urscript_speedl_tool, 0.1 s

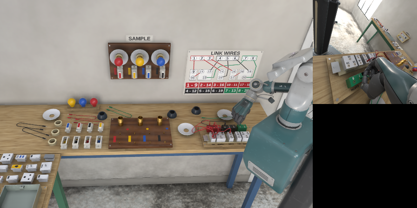R 489 1006 1105, -4 100 -2, -73 -4 -69, 0, tips 18 41 105, 20 52 107, 6 44 72, -10 40 64, -21 39 58. Base. Camera 1916, 2 63 78, 100 -3 0

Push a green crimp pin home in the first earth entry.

speedl(in_tool([0.010, -0.007, 0.036, 0.00, 0.00, 0.00]), a=5)
rq_move(254)
set_thumb([0.000, 0.000, 0.000])
set_index([0.000, 0.000, 0.000])
set_middle([-0.008, 0.006, -0.014])
set_ring([0.000, 0.000, -0.012])
set_little([0.000, 0.010, -0.012])
set_base([0.000, 0.000, 0.00])
